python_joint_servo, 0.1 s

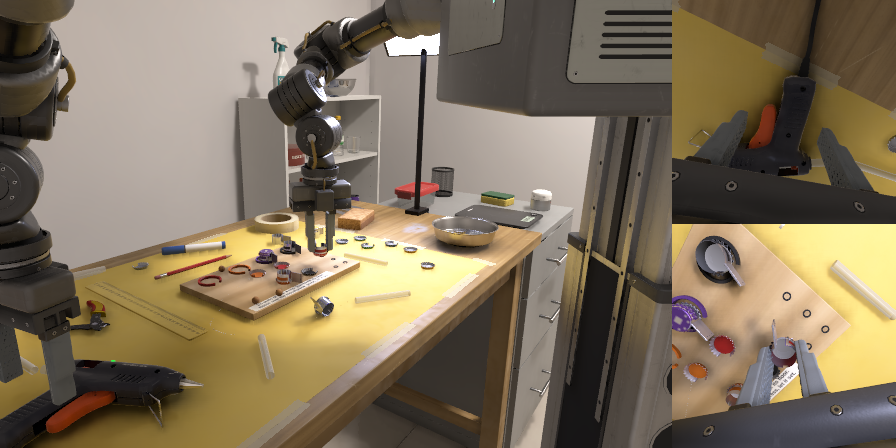R joints 69 52 -108 130 -70 -32 60, 312 -314 58, 0 0 -100, -97 -25 0, 25. L joints 87 6 -126 65 -55 11 37, 596 140 66, 0 0 -100, 89 -45 0, 75. Torso joints 788. Base. Camera 291 580 357, -1 -96 -28, -100 1 0
right.servo_j([1.213, 0.905, -1.887, 2.272, -1.230, -0.553, 1.053])
right.gripper.move(0.025)
left.servo_j([1.518, 0.110, -2.206, 1.142, -0.959, 0.200, 0.648])
left.gripper.move(0.075)
torso.move(0.788)
base.move(0.000, 0.000, 0.000)

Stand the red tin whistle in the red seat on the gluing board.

right.servo_j([1.257, 0.880, -1.874, 2.265, -1.258, -0.501, 0.798])
right.gripper.move(0.021)
left.servo_j([1.517, 0.109, -2.207, 1.140, -0.959, 0.201, 0.647])
